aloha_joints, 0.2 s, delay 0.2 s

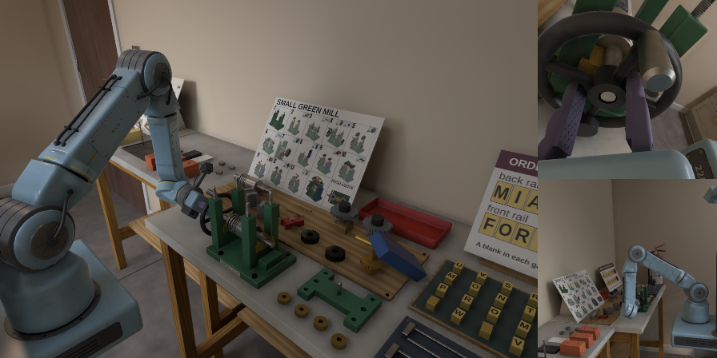R joints -19 50 3 127 -107 114 -84, 424 -48 935, 0 -100 0, -71 0 70, 38. Torso joints 516. Base. Camera 0 -670 1369, 64 64 -42, 71 -71 -1
[-0.332, 0.879, 0.057, 2.210, -1.863, 1.995, -1.469, 0.52, 0.516, 0.000, 0.000, 0.000]

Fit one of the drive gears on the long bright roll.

[-0.354, 0.874, 0.063, 2.208, -1.845, 2.008, -1.481, 0.53, 0.516, 0.000, 0.000, 0.000]
